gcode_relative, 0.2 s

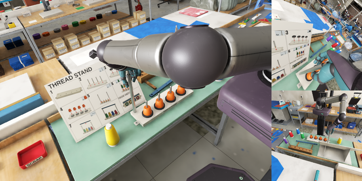R 479 310 219, -1 2 -100, 56 -83 -2, 30, tips 15 24 124, 24 69 125, 6 69 125, -10 41 63, -22 40 57. Base. Camera -110 528 690, 71 -29 -64, -46 -88 -11

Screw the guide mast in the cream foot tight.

G91 G1 X-0.4 Y-0.2 Z0.2 A0.1 B0.1 C22.9 S29.6
M100 (ring) 0.1 -0.3 1.0
